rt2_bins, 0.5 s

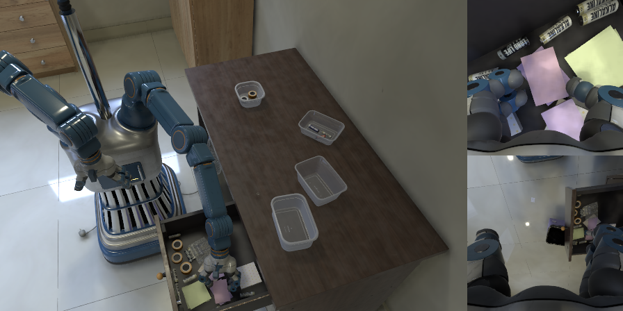R 478 -3 972, 0 0 -100, 17 99 0, 115, tips 0 -72 116, 15 70 117, -15 70 117. L 738 267 613, 51 -16 -84, -36 -93 -5, 49, tips 0 37 108, 15 -35 110, -15 -35 110. Camera 1189 175 1825, -62 19 -76, 31 95 -1

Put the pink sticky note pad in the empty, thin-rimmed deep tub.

0 128 128 128 128 128 128 0 128 128 128 128 128 128 128 128 128 129 128 121 128 127 128 173 128 121 128 128 134 128 128 135 128
